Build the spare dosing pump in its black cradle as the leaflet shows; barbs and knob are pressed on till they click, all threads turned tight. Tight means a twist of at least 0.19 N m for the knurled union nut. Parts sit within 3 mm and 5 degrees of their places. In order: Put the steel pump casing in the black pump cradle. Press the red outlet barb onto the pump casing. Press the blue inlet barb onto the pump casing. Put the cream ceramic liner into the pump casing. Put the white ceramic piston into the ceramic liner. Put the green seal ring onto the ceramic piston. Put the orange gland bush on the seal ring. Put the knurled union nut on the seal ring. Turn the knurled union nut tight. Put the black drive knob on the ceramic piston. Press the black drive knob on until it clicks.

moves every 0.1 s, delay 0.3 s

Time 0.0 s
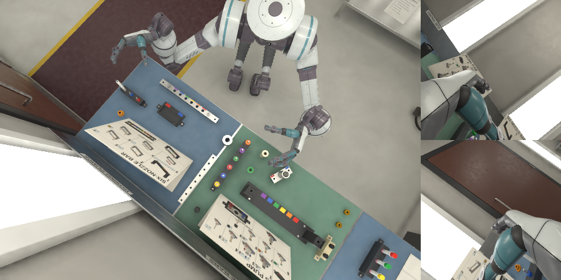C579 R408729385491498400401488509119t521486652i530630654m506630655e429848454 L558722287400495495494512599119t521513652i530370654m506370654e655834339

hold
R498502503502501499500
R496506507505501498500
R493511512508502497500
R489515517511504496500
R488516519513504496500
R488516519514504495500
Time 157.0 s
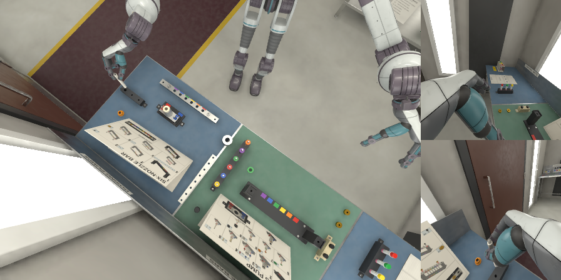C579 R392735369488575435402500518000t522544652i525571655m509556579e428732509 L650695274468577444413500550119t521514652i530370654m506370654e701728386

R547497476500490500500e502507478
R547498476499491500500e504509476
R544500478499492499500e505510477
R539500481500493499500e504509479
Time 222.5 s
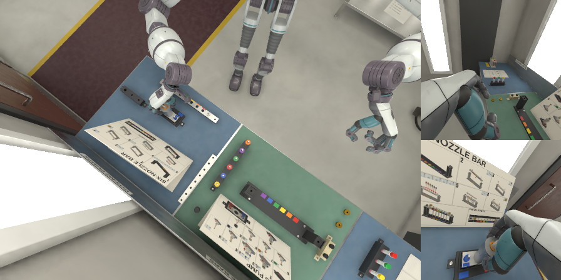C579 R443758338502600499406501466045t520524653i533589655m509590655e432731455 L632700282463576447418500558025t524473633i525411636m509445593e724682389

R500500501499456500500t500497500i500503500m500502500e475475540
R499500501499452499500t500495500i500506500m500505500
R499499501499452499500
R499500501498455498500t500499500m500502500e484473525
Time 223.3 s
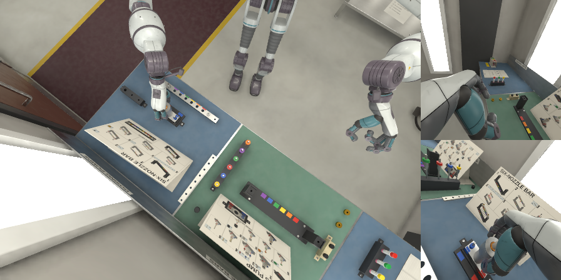C579 R443758339500600501484501401057t521518653i533595655m509596654e419716474 L632700282462576447418500558025t524473633i525411636m509445593e724682389

R499499499499463499500
R500500499500462499500e505501477
R500500499500459499500
R500499499500455499500
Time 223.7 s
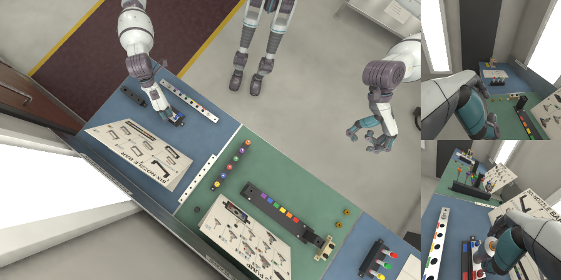C579 R442758339500600500539500408055t522520653i533596655m509595654e417711474 L632700282463576447418500558025t524473633i525411636m509445593e724682389

R501501499500453499500
R501499498500452500500
R501499499500454500500t500503500i500496500m500497501e516494449
R501499500501460500500t500505500i500494500m500495501
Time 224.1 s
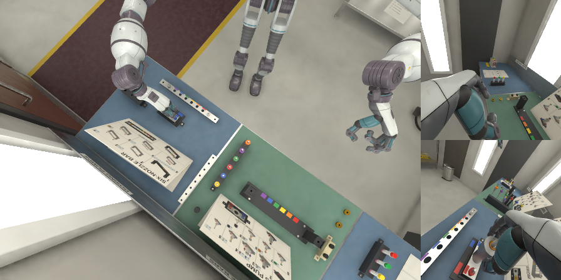C579 R442758339501600499586499449055t522520653i533596655m509595654e420713461 L632700282463576447418500558025t524473633i525411636m509445593e724682389

R500499500501472501500t500505500i500494500m500495500
R500499500501488501500t499500500i500493500m500494500
R500500501501504500500i500498500m500494500
R499500501501518500500t500499500m500494500
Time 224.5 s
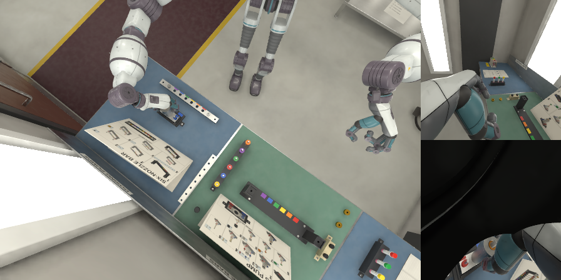C579 R442758338502600499600498508048t522523653i533592655m509592655e427712442 L632700282463576447418500558025t524473633i525411636m509445593e724682389

R498500501501531500500t500502499i500496499m500499499
R499500501501543500500t501508499i500493499m499498499
R499501501501550500500t502514498i499491498m499495498e481499554
R499500502500550500500t503518498i499490498m499492498
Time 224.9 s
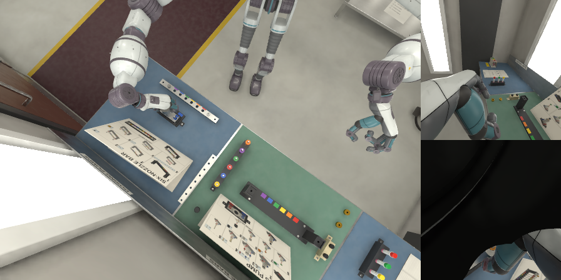C579 R443758338501600500600499496047t521522654i534590655m509587655e427712442 L632700282462576447418500558025t524473633i525411636m509445593e724682389

R500500502499547499500
R501500501499542499500i499489498
R502500501499539500500
R502500501499537500500t504517497e495497523
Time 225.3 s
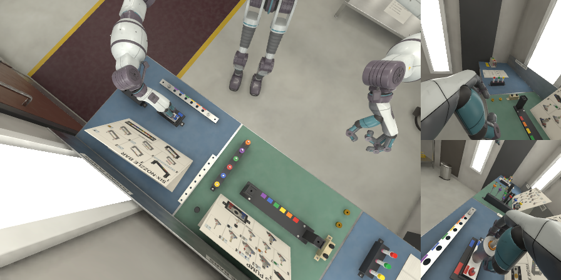C579 R442758338500600501573501432043t520524653i534589655m508586655e420712461 L632700282462576447418500558025t524473633i525411636m509445593e724682389

R502500501499537500500
R502500501500537500500
R503500500500537500500
R503500500500540500500
